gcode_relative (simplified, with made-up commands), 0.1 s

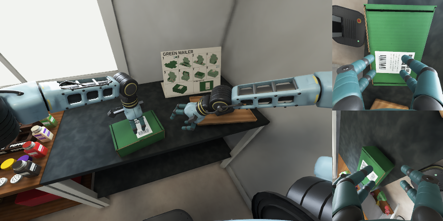R 470 -179 152, 39 43 -82, -55 -61 -58, 56, tips 19 -37 131, 19 35 131, -19 36 131, -19 -36 131. L 510 17 134, 0 0 -100, 98 22 0, 54, tips 18 36 132, 19 -35 131, -19 -34 131, -19 35 132. Base. Head -15 47. Camera 131 -23 611, 66 -17 -73, -26 -97 0

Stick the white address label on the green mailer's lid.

T1 G91 G1 X0.1 Y-0.2 Z2.2 A0.0 B0.0 C0.0 S60.5
T2 G91 G1 X-2.2 Y14.4 Z7.0 A0.0 B0.0 C0.0 S59.4
